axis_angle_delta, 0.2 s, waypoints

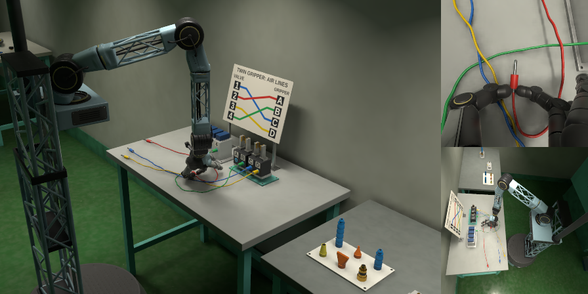R 582 -78 14, 16 49 -85, 98 0 19, 7, tips 0 -17 158, 30 120 161, 0 13 161, -30 121 160. Base. Camera -448 -1943 1116, 48 77 -41, 85 -53 0

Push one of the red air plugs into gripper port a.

position: 0.0 0.0 -0.1; rotation: 0.40 0.62 -0.68 0.3; gripper: 0.0; thumb: 0.0 1.3 -0.7; index: 0.0 -0.8 0.6; middle: 0.0 -2.0 -1.3; ring: 0.0 -0.8 0.6
base: 0.0 0.0 0.0
